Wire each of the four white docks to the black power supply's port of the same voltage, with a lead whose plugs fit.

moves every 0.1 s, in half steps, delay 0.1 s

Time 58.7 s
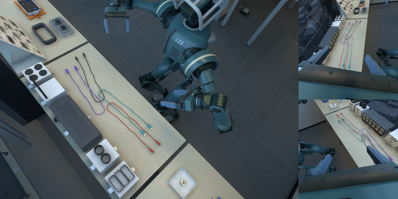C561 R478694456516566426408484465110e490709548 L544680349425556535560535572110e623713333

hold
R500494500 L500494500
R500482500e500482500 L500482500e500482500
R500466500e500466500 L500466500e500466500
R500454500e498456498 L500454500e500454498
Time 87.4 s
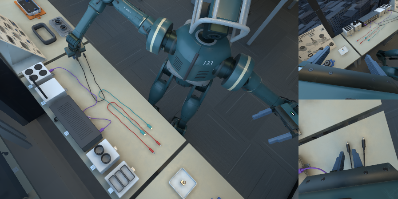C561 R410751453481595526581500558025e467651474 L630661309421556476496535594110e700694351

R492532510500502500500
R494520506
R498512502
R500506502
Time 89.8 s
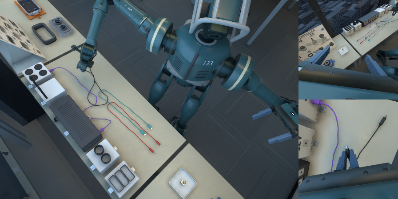C561 R429742420468594509527499596011e468649474 L630661309421556476496535594110e700694351

R569504386500448500500
R569504386498448500500
R571504388498448498500
R571504388500448498500
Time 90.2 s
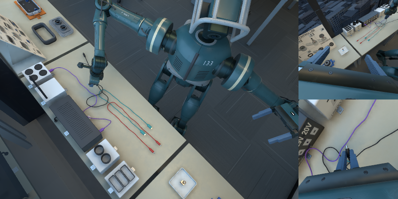C561 R444743395468595496487499599011e461663468 L630661309421556476496535594110e700694351

R571504386500448500500
R567506388500450500500
R551514395498452500500e496580420
R530522407498456500500
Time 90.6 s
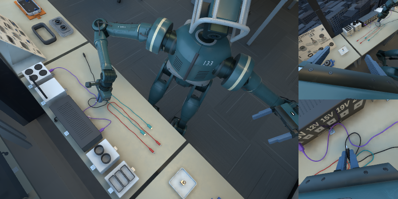C561 R459745370472595485450499587011e457687453 L630661309421557476496535594110e700694351

R498522430500466500500
R477520453500476498500
R473512471
R480506483
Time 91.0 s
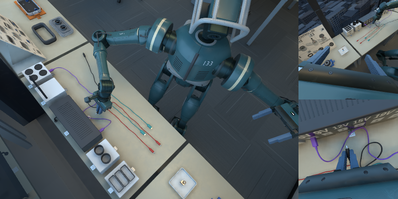C561 R457749356477595480432499573011e457696441 L630661309421556476496535594110e700694351

R488500490
R494500494
R498500498
hold
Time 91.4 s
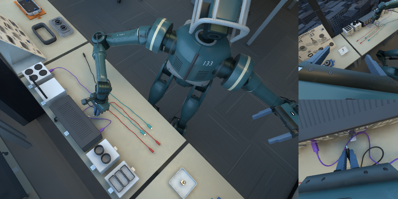C561 R455750354477595479432499573011e458697440 L630661309421556476496535594110e700694351

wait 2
R490500490500498502500
R477500481
R475500479
R481500480498500500494
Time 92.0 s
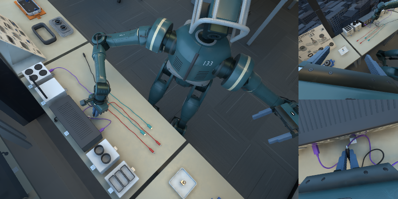C561 R454750353476595479431499573011e458697438 L630661309421556476496535594110e700694351

R486498484498500500494
R488500488500500500494
R488500490
R488500490
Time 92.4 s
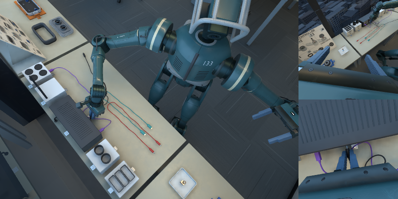C561 R449750349477595479431499572010e458698435 L630661309421556476496535594110e700694351

R486500488
R484500486
R486500488
hold
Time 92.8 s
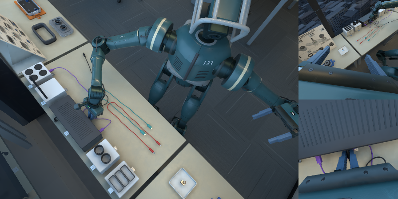C561 R448750347478595480431499572010e458698433 L631661309421556476496535594110e700694351

hold
R496500498
R502500504
hold
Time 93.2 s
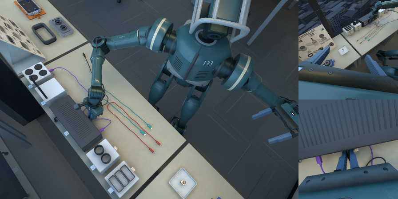C561 R448750347477595479431499572010e458698433 L630661309421556476496535594110e700694351

R504500504
hold
hold
R500500500500500500500
hold
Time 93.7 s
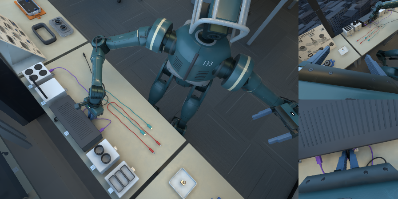C561 R448750347476595478431499573010e458698434 L630661309421556476496535594110e700694351

hold
hold
R500500502500500500514
hold
hold
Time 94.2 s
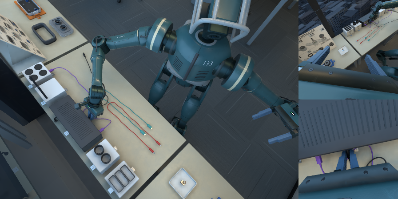C561 R448750347476595478431499573016e458698434 L630661309421556476496535594110e700694351

hold
R504490504
R514466514502502500500
R521448531502512500500
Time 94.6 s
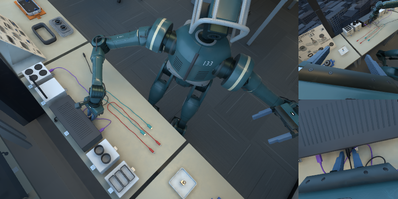C561 R449748348476595479431499573024e458698435 L630661309421556476496535594110e700694351

R522444563500532500500
R510456594500550500500
R485476614500556500500
R465494623500556500500
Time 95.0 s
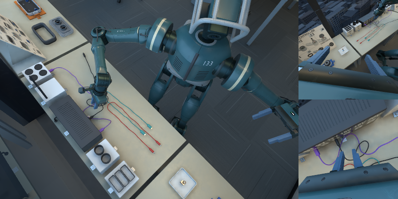C561 R452737364471594485453499588024e456691443 L630661309421556476496535594110e700694351

R457500625500556500500
R457500625500556500500
R457498625502556500500
R459498627502556500500
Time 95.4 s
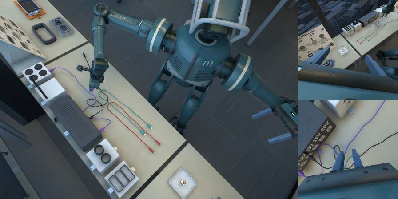C561 R443737392467594498494500600024e459671464 L630661309421556476496535594110e700694351

R459500627500556500500e543408551
R459500625500556500500e543426539
R459498623502556502500
R459498625502556502500
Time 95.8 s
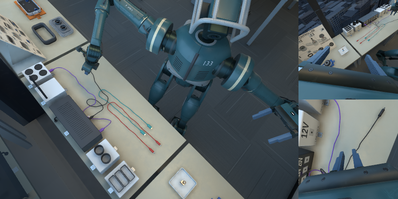C561 R434736419469594512536500593024e468650475 L630661309421556476496535594110e700694351

R459498625500556500500
R461500621500554500500
R467506609502550500500
R472516591502542500500
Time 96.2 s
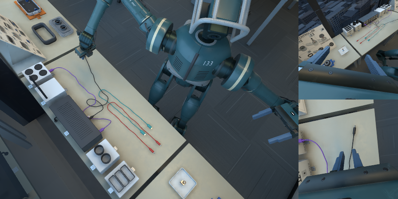C561 R426736447476594524571500570024e476640480 L630661309421556476496535594110e700694351

R480526563502532500500
R485532538502524500500
R493528520502516500500
R496520510500508502500
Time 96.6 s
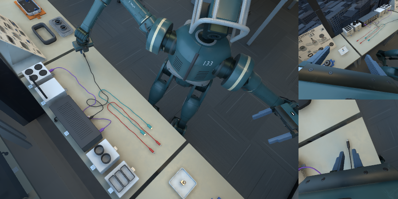C561 R422742459482594530585500552024e475641480 L630661309421556476496535594110e700694351

R498510504
R498504500
R500502500500500500500
R500500500
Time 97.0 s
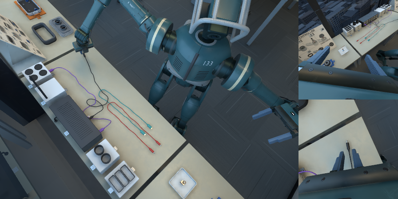C561 R422744460482594530586500550024e474642479 L630661309421556476496535594110e700694351

hold
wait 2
R494524506500502500500
R488548514500504500500
R488554516500504500500
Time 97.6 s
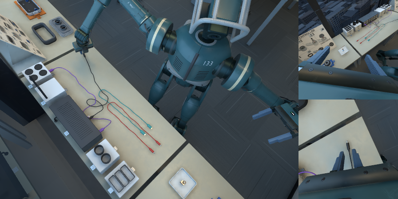C561 R421746460482594530587501549024e473644479 L631661309421556476496535594110e700694351

R492544514500504500500
R496532510
R496520506
R498512504
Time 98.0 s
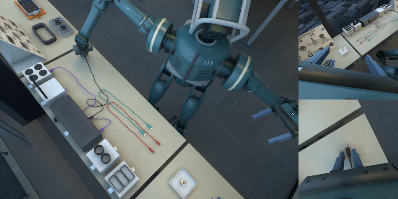C561 R419756463483594530588500547024e469649476 L630661309421556476496535594110e700694351

R498506502
hold
R500500500500500500485
hold
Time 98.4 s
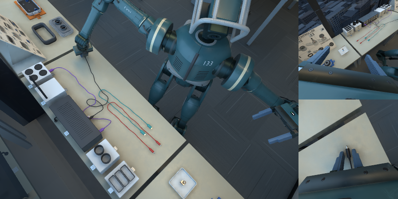C561 R419758464483594530588500547024e469650476 L631661309421556476496535594110e700694351

R500500500
hold
R500500500500500500497
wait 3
R498474500500490500500
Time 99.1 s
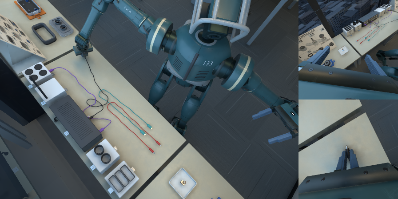C561 R419758464483594530588500547011e469650476 L630661309421556476496535594110e700694351

R498446496500478500500e527468519
R498436486500464500500
R497442474500450500500
R497460454500444500500
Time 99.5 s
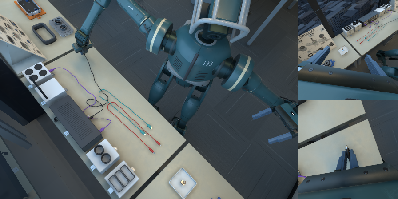C561 R419748463479594527580500561011e473644479 L631661309421556476496535594110e700694351

R498480436500444500500
R498494426500444500500
R500502426500444500500
R500504424500446500500
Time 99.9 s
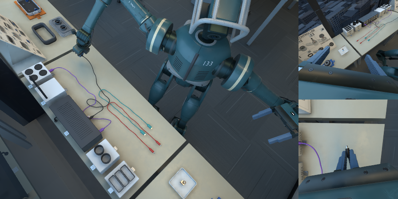C561 R418742450469594517547500588010e475641480 L630661309421556476496535594110e700694351

R500504424500446500500
R500504426500444500500
R502504424500444498500
R504504424498444498500
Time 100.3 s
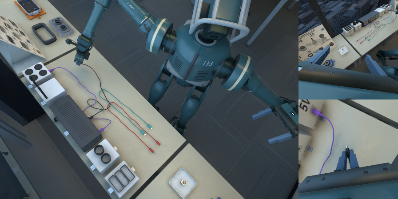C561 R418743433465594503506499600010e472645478 L630661309421556476496535594110e700694351

R502504426498444500500
R498506426500444500500
R494512428500446500500
R486520438500448500500
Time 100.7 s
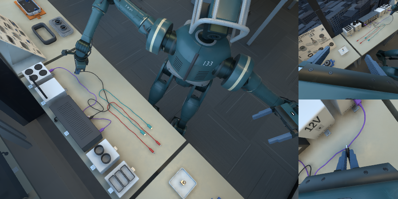C561 R418744417468594489464499593010e468650475 L631661309421556476496535594110e700694351

R477522451498452500500
R473518463498464500500
R475510473500476502500
R481504480
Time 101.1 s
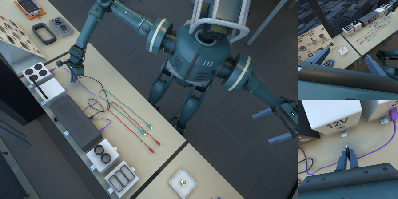C561 R413749405474594478435500576010e463659471 L630661309421556476496535594110e700694351

R486500486
R490498490
R494500496500500500500
hold
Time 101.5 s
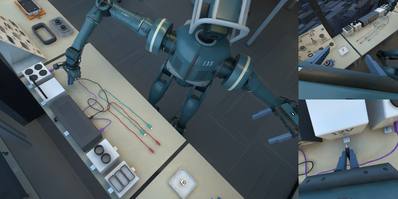C561 R410749402475594477431499573011e462663469 L630661309421556476496535594110e700694351

hold
hold
R490498490
R481498480
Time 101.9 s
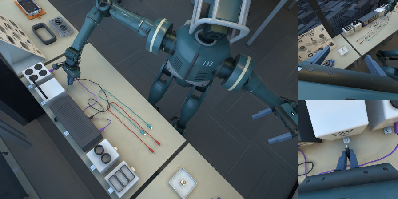C561 R410749402475594477431499573011e462664469 L630661309421556476496535594110e700694351

R479500479
R482500482500500500495
R486500486
R488500488
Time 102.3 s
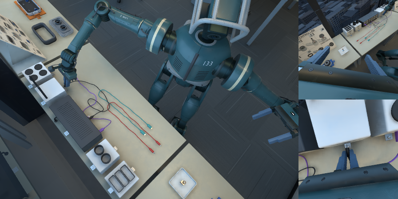C561 R405749397475594477431499573010e460669466 L630661309421556476496535594110e700694351

R488500490
R488498488
R486498486
R482498484
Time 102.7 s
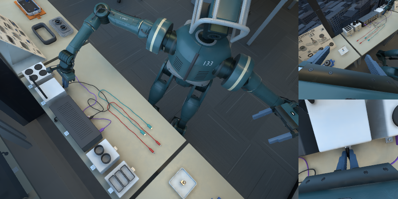C561 R404749396476595479431499573010e459671464 L631661309421556476496535594110e700694351

R484498484
hold
hold
hold
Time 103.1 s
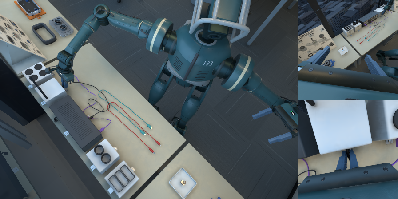C561 R403749396477595479431499573010e459673463 L631661309421556476496535594110e700694351

R486498486
R484498484
hold
R486498486
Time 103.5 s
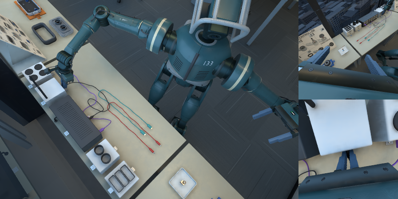C561 R403749395477595479431499573010e459674463 L631661309421556476496535594110e700694351

hold
hold
R494498494
R498498500
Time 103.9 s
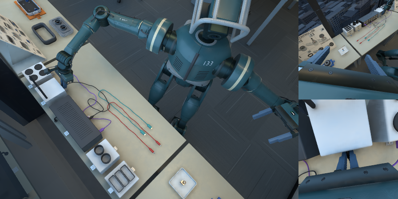C561 R402749395477595479431499572010e458674462 L631661309421556476496535594110e700694351

R502498502
R504498504498500502500
hold
hold
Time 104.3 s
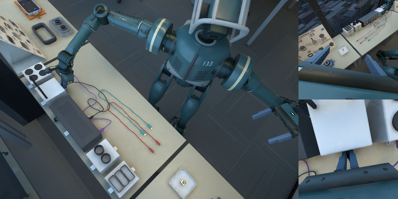C561 R402749395475594477431499573010e459672464 L630661309421557476496535594110e700694351

hold
R500500500500500500500
hold
hold
hold
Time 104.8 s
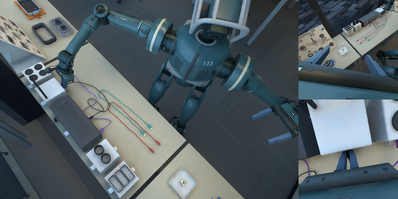C561 R402749395474594477431499573010e459672464 L630661309421556476496535594110e700694351

R500500502500500500514
hold
hold
hold
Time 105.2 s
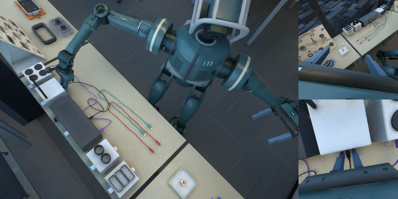C561 R402749395474594477431499573024e459672464 L630661309421556476496535594110e700694351

R504490502
R514468512502498498500
R532448517500492500500
R562442514500480500500
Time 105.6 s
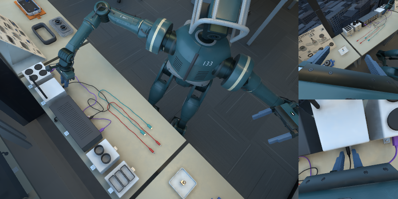C561 R405744397475594477430499572024e460669466 L630661309421556476496535594110e700694351

R590454500500468498500
R605476467500464498500
R612494439500464500500
R614502429502464500500
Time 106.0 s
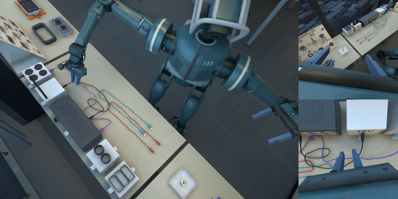C561 R425736393481594472416499554024e464658472 L631661309421556476496535594110e700694351

R612500429502464498500
R610500431500464498500
R612500431500462498500
R612500431500462500500
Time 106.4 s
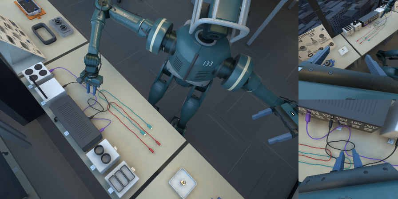C561 R449737377490594469404499528024e461665468 L630661309421556476496535594110e700694351

R612500431500464500500
R612502431500466498500
R610502431500464498500e490582414
R610500431500464500500
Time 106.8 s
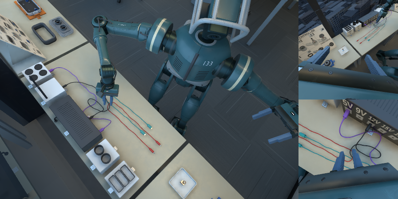C561 R474737362499595468400499501024e457683455 L630661309421557476496535594110e700694351

R612498433500464500500
R612500433500464500500
R612502433500464500500
R612500433500464498500
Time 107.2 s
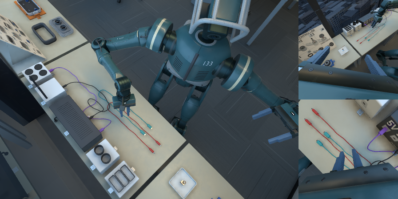C561 R498737346508595469403499474024e458699431 L630661309421557476496535594110e700694351

R612500433500464498500
R612500433500464500500
R610502435500464500500
R601506441500468500500
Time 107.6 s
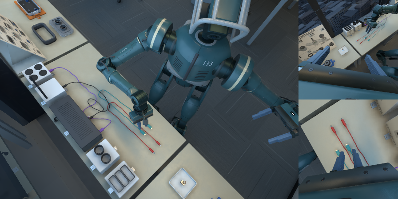C561 R523737331516595473414500448024e468707405 L630661309421557476496535594110e700694351

R583514450500472500500
R559526464498478498500
R535532477498484498500
R518528488500490500500
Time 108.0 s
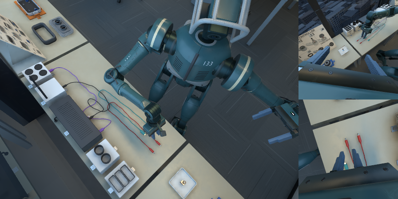C561 R539741321521595477426500433024e479708389 L631661309421557476496535594110e700694351

R508520494500494500500
R504512496
hold
R500502500
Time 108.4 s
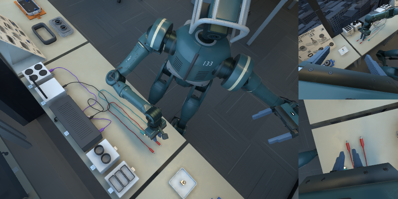C561 R541745320522595478429500430024e481710387 L630661309421556476496535594110e700694351

hold
hold
R506524496500498500500
R510546490500494500500
R512552490500494500500
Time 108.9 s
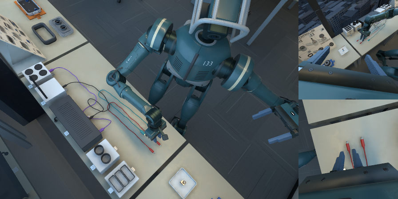C561 R542749319522595478430500429024e482710388 L630661309421556476496535594110e700694351

R512544490500496500500
R508532494
R504520496
R502510498
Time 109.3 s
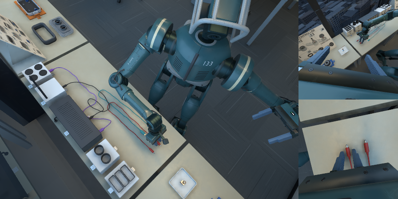C561 R544758317523595479432500427024e485714387 L630661309421556476496535594110e700694351

R502504498
hold
R502502500500500500485
hold
hold
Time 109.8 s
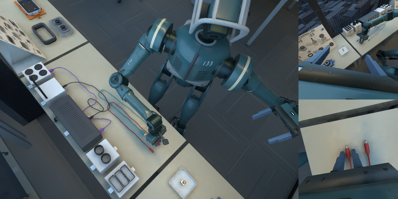C561 R544759317522595479432500427018e486714387 L630661309421556476496535594110e700694351

hold
hold
hold
R500470500500506498497
R494438502500514498500
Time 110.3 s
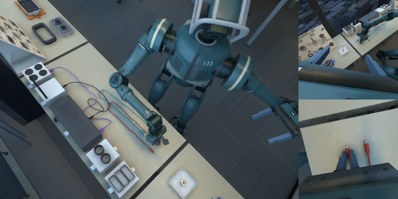C561 R544759317523595479432500427011e486714387 L630661309421556476496535594110e700694351

R468424517500526500500
R439434536500538502500
R413460552500546500500
R400490563500546500500
